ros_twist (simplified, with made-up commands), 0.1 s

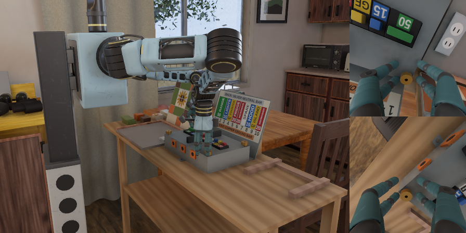R 375 -155 82, 0 0 -100, 60 80 0, 35, tips 19 -25 131, 19 26 131, -19 25 131, -19 -26 131. L 513 137 80, 1 0 -100, -47 88 0, 35, tips 19 26 131, 19 -25 131, -19 -25 131, -19 26 131. Base. Camera -147 -1078 497, 39 88 -26, 91 -41 -2

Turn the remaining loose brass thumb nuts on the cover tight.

right_twist: {linear: {x: 0.042, y: -0.141, z: -0.006}, angular: {x: 0.00, y: 0.00, z: 0.00}}
right_gripper: {position: 0.035}
right_thumb: {thumb_x: 0.000, thumb_y: 0.000, thumb_z: 0.000}
right_index: {index_x: 0.000, index_y: 0.000, index_z: 0.000}
right_middle: {middle_x: 0.000, middle_y: 0.000, middle_z: 0.000}
right_ring: {ring_x: 0.000, ring_y: 0.000, ring_z: 0.000}
left_twist: {linear: {x: 0.139, y: -0.013, z: 0.000}, angular: {x: 0.00, y: 0.00, z: 0.00}}
left_gripper: {position: 0.035}
left_thumb: {thumb_x: 0.000, thumb_y: 0.000, thumb_z: 0.000}
left_index: {index_x: 0.000, index_y: 0.000, index_z: 0.000}
left_middle: {middle_x: 0.000, middle_y: 0.000, middle_z: 0.000}
left_ring: {ring_x: 0.000, ring_y: 0.000, ring_z: 0.000}
cmd_vel: {linear: {x: 0.000, y: 0.000}, angular: {z: 0.00}}
